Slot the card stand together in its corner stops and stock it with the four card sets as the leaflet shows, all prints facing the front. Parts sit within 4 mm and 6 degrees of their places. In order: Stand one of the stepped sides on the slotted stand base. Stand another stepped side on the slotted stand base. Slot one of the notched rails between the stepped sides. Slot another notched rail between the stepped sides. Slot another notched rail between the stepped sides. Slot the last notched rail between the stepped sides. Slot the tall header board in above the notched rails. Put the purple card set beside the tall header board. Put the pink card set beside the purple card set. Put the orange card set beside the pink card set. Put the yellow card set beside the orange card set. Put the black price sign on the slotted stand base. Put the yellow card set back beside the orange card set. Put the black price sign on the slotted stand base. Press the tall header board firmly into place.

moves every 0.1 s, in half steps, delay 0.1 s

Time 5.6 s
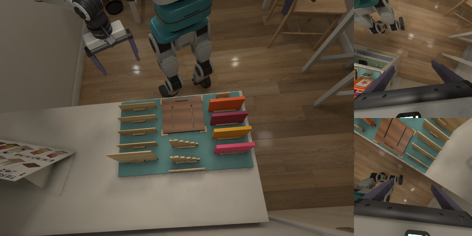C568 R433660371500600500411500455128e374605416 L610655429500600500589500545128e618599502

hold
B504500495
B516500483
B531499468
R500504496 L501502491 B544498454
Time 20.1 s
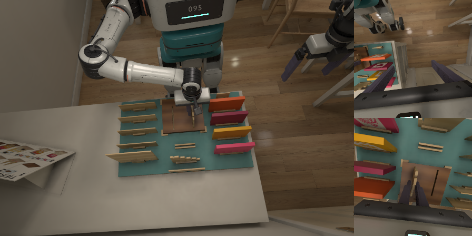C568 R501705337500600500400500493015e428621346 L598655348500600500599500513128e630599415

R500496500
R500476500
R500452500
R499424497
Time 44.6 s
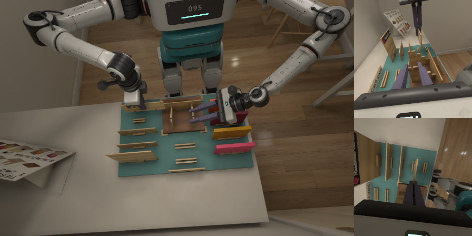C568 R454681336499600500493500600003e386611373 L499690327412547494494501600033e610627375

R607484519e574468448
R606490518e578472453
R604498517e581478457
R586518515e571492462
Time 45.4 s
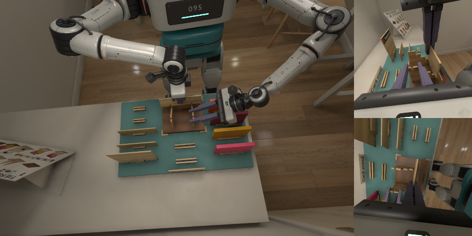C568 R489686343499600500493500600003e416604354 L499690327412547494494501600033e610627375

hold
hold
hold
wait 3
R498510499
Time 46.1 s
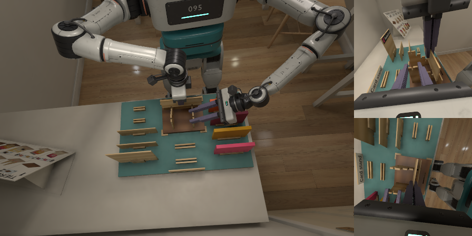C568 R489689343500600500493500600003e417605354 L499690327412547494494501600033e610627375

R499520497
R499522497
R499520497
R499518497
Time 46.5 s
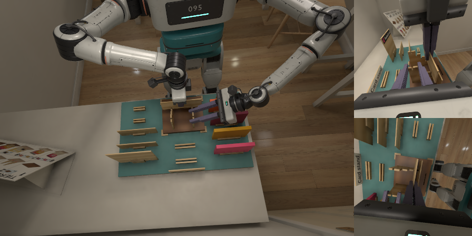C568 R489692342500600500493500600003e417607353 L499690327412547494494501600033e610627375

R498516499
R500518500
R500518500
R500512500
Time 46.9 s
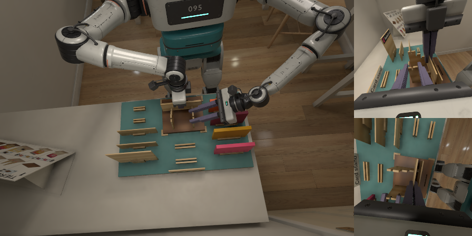C568 R489696342500600500493500600003e417609352 L499690327412547494494501600033e610627375

R500508500
hold
hold
R500508500
R503510499
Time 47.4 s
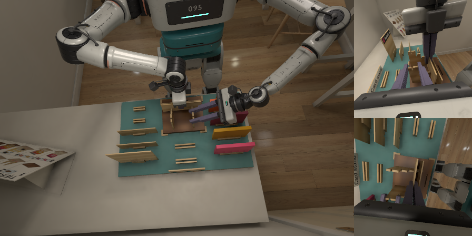C568 R489697342500600500493500600003e417609352 L499690327412547494494501600033e610627375

R502514501
R500518500
R500524500
R500524500
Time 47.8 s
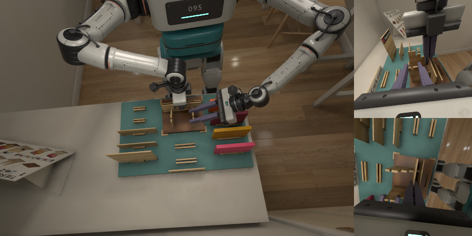C568 R489699342500600500493500600003e418610352 L499690327412547494494501600033e610627375

R500518500
hold
hold
R500508500
R500502500499500502510
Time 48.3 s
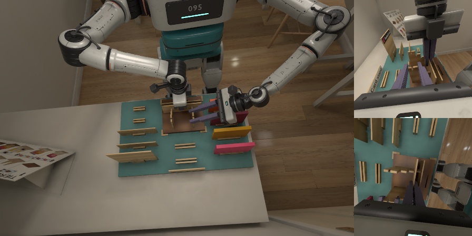C568 R489700342500600500493500600003e418611351 L499690327412547494494501600033e610628375

R500500500
hold
hold
R500496500
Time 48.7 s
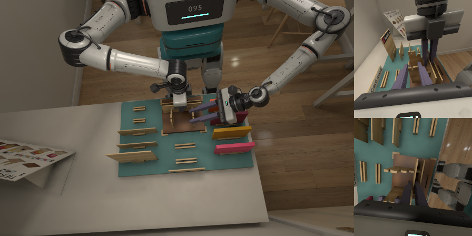C568 R489700342499600500493500600013e418611351 L499690327412547494494501600033e610627375

R500478500
R498458499
R494446499
R487442495e481472517
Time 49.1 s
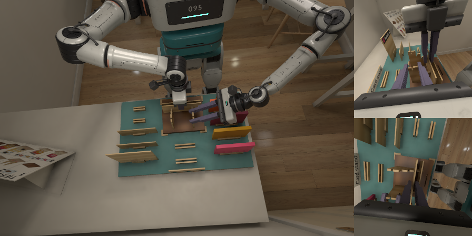C568 R489694342499600500493500600013e417609352 L499690327412547494494501600033e610627375

R462452482e464480523
R435468469e443494529
R415484459e431508534
R407494457500500500503e430516536
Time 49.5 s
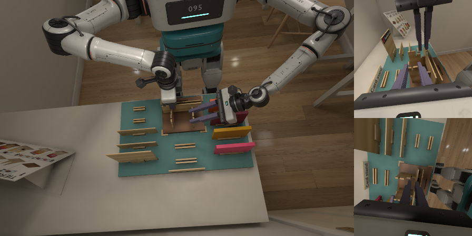C568 R479685337500600500493500600013e409605357 L499690327412547494494501600033e610627375

R405500456e435520536
R403506455502500501504e443522534
R405514456e451524532
R407522457e457526530
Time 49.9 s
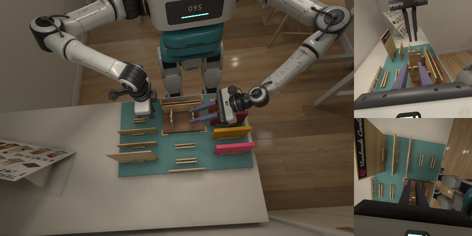C568 R458686327500600500493500600017e395610365 L499690327412547494494501600033e610627375

R417536461e468524523
R430548466
R455550478
R478544490
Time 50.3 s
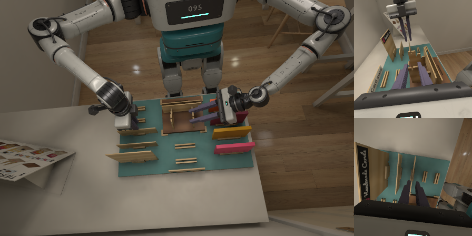C568 R441694319500600501493499600017e387615370 L499690327412547494494501600033e610627375

R493528496
R498512499
hold
R502502501
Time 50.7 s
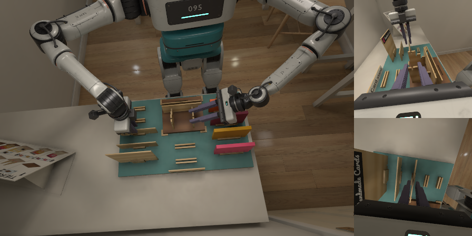C568 R439699318500600500493500600017e387618370 L499690327412547494494501600033e610627375

hold
hold
R500512500
R500526500
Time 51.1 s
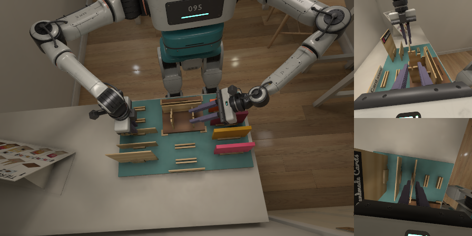C568 R439700318500600500493500600017e387618370 L499690327412547494494501600033e610627375

R500538500
R501540498
R502536501
R502524501
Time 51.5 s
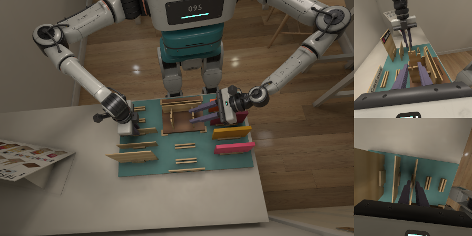C568 R440708318500600501493499600017e387621369 L499690327412547494494501600033e610627375

R500512500
hold
R500500500
R500500500500500500483
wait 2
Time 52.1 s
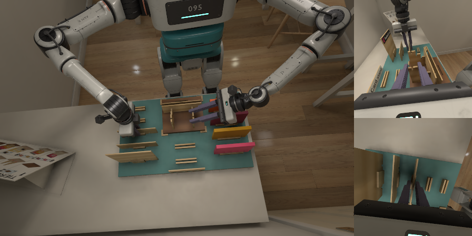C568 R440710318500600500493500600017e387622368 L499690327412547494494501600033e610627375

hold
hold
hold
R500478500
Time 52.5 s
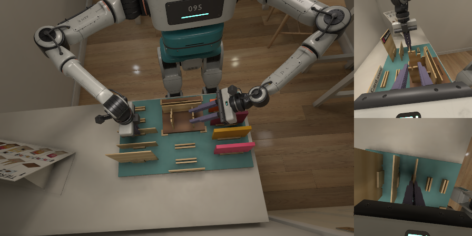C568 R440710318500600500493500600003e387622368 L499690327412547494494501600033e610627375

R502452501
R503424502
R510408503e498464511
R521400508e506458506
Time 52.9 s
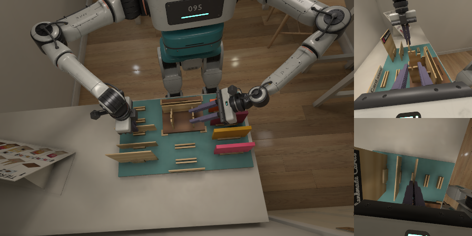C568 R440698319500600500493500600003e387619370 L499690327412547494494501600033e610627375

R537402512500500500500e514458499
R553412520e524460491
R566422525e532460484
R577434527e543460479
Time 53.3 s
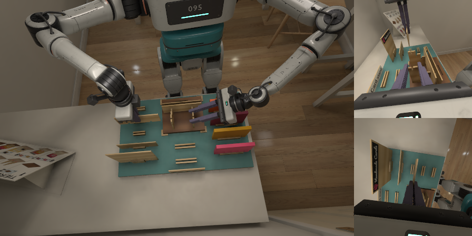C568 R449677322500600499493500600003e390610370 L499690327412547494494501600033e610627375

R587446530e549462475
R591456535e555464474
R593462536e559464474
R592468533e562468476
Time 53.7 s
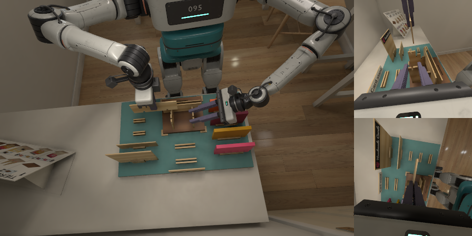C568 R468666329499600500493500600003e400601365 L499690327412547494494501600033e610627375

R587480530e561474478
R573510526e552488479
R555542521e538504478
R537572512e525520477
